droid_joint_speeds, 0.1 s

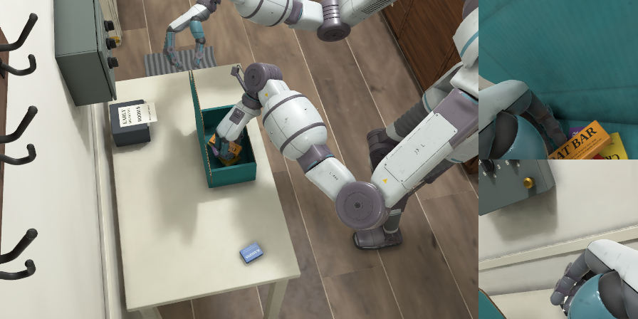R joints 48 14 -7 97 55 -73 31, 791 -76 238, -5 78 -62, 100 6 0, 28, tips 22 33 153, 30 82 155, 6 83 154. L joints 65 30 -66 106 16 -110 103, 673 116 66, 1 2 -100, -67 -74 -2, 33, tips 21 -26 154, 30 -80 155, 6 -78 155. Torso joints 508. Base. Camera 713 953 1331, -4 -53 -85, -100 6 1

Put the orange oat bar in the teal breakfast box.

[0.00, 0.00, 0.00, 0.00, 0.00, 0.00, 0.00, 0.76, 0.000, 0.000, 0.000, 0.000, 0.000, 0.000, 0.000, 0.000, 0.000, 0.12, 0.11, 0.09, 0.25, 0.17, -0.06, -0.20, 0.67, 0.005, 0.026, 0.004, 0.000, -0.042, 0.000, 0.000, -0.039, 0.000, 0.002, 0.000, 0.000, 0.00]
